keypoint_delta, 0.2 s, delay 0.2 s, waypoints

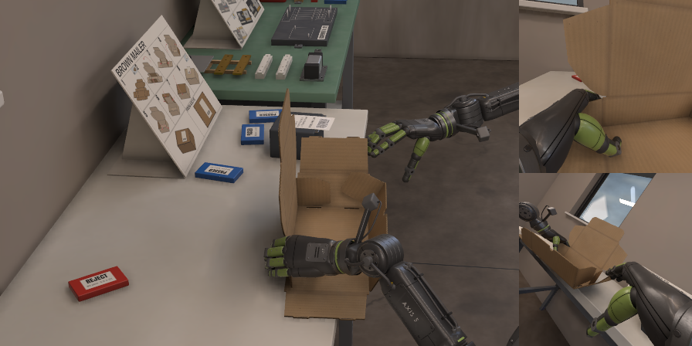R 256 855 1695, -62 72 -32, -67 -69 -27, 96, tips 15 -12 123, 22 106 124, 4 105 126, -12 107 121, -28 105 102. L 32 901 1405, -26 67 70, 95 31 5, 60, tips 21 -9 121, 21 -84 126, 4 -84 125, -12 -85 122, -27 -86 109. Base. Camera 1724, -2 45 89, 100 4 0

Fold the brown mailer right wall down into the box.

R489470427503501500485508553t501499500i500500500m500505499r500500501l500500501 L500515503512503502494499502t489510499i500500499m500501500r500500500l500500500 B500500500
